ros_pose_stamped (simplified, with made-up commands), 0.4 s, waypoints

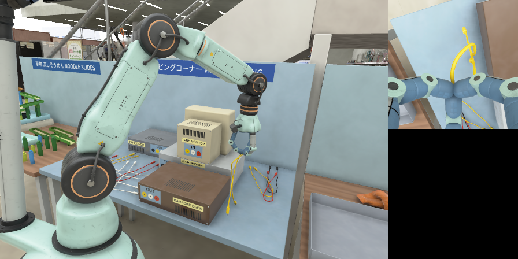R 380 -323 300, 0 0 -100, 77 64 0, 0, tips 0 -8 133, 7 4 134, -7 5 134. Base. Camera -413 -425 622, 90 34 -29, 36 -93 4
pose: {position: {x: 0.3800, y: -0.3229, z: 0.2999}, orientation: {x: -0.426, y: -0.905, z: -0.001, w: 0.000}}
gripper: {position: 0.0003}
thumb: {thumb_x: 0.0000, thumb_y: -0.0078, thumb_z: 0.1333}
index: {index_x: 0.0070, index_y: 0.0043, index_z: 0.1337}
middle: {middle_x: -0.0069, middle_y: 0.0046, middle_z: 0.1337}
base: {forward: 0.0000, left: 0.0000, turn_left: 0.000}

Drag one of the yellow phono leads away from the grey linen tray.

pose: {position: {x: 0.4054, y: -0.2760, z: 0.4466}, orientation: {x: -0.426, y: -0.905, z: -0.002, w: 0.001}}
gripper: {position: 0.0004}
thumb: {thumb_x: 0.0000, thumb_y: -0.0009, thumb_z: 0.1277}
index: {index_x: -0.0027, index_y: -0.0020, index_z: 0.1260}
middle: {middle_x: 0.0028, middle_y: -0.0016, middle_z: 0.1257}
base: {forward: -0.0002, left: 0.0000, turn_left: 0.000}
